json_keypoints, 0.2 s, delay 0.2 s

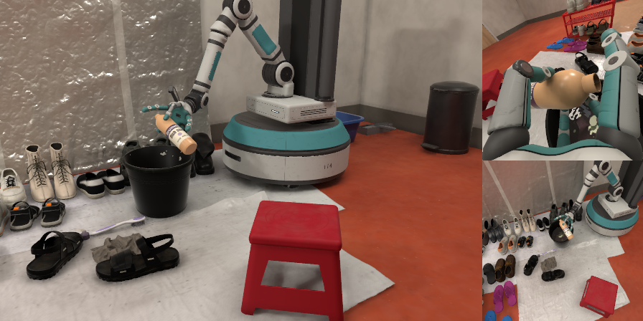R 668 147 343, 80 54 -25, -1 -41 -91, 53, tips 0 -34 145, 89 -29 145, 19 27 145, -17 31 145, -89 -29 145. Camera 1219 1555 694, -50 -81 -31, -85 53 0
{"arm": {"points": [571.4, 82.3, 372.4, 668.0, 162.1, 376.0, 667.5, 132.7, 309.6], "thumb": [0.0, -33.9, 144.9], "index": [89.4, -29.1, 145.1], "middle": [19.3, 27.0, 145.0], "ring": [-17.4, 31.5, 145.5], "little": [-89.2, -28.9, 144.8]}}

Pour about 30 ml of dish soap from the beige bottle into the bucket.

{"arm": {"points": [571.2, 127.2, 426.3, 657.0, 214.8, 411.5, 664.9, 180.1, 365.7], "thumb": [0.0, -6.6, 130.5], "index": [89.2, -29.1, 145.2], "middle": [5.6, 7.3, 134.0], "ring": [-5.0, 7.8, 133.6], "little": [-88.8, -28.8, 144.9]}}
